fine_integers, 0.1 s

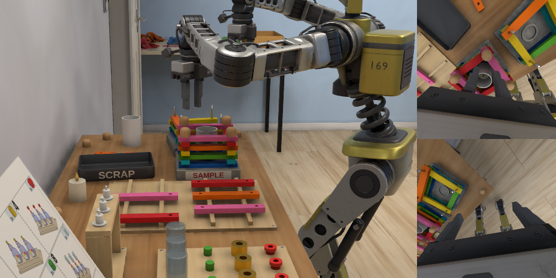R 403 -30 243, 0 0 -100, 0 -100 0, 110. L 376 320 171, 1 0 -100, -28 -96 0, 32. Base. Camera -416 1614 509, 48 -83 -28, -87 -50 1
40253,-3026,24297,-31405,7,16,11000,37629,31984,17059,-31099,4390,-94,3179,0,0,0

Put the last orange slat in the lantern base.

40235,-3021,24311,-31412,6,1,11000,33638,35787,16459,-31374,1938,95,3179,-3,2,0
